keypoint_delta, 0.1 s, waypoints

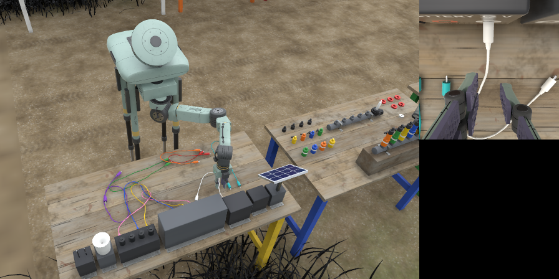R 163 1466 1134, 1 100 -1, -91 0 -42, 26. Base. Camera 2399, 5 71 71, 100 -7 0

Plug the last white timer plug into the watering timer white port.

R445511504510497473504499493 B500501500
